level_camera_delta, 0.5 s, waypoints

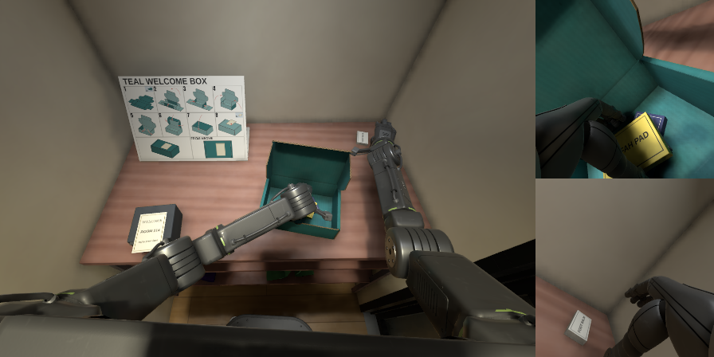R 380 574 589, 21 81 55, 29 -59 75, 81, tips 12 -10 103, 18 89 104, 3 89 106, -10 90 102, -23 85 87. L 111 641 353, 0 100 0, -29 0 -96, 79, tips 13 7 104, 18 -85 106, 3 -85 105, -11 -85 102, -23 -84 88. Base. Head 3 54. Camera 1504, 0 81 58, 100 0 0

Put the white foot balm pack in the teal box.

R500500500t500500500i500499500m500500500r500500500l500502499 L499466499503501499499t500499500i500501500m500500500r500500500l500500500 B500500500
